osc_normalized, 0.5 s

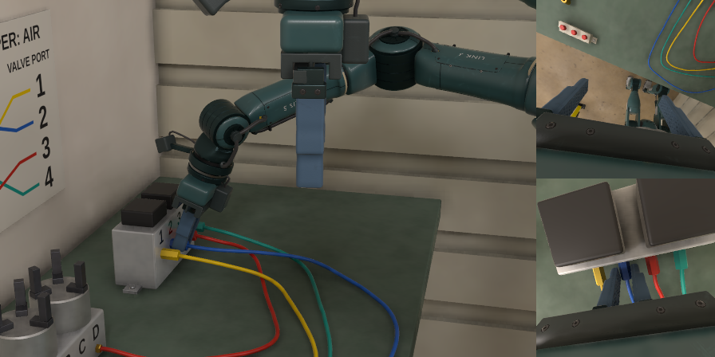R 655 -257 59, 35 -6 -94, -18 -98 0, 18. L 439 297 381, 0 0 -100, 0 -100 0, 110. Base. Camera 423 1000 596, 7 -94 -32, -100 -7 -1

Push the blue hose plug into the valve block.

[-0.039, 0.007, 0.076, 0.000, 0.000, 0.000, 0.48, 0.000, 0.000, 0.000, 0.000, 0.000, 0.000, -1.00, 0.000, 0.000, 0.000]
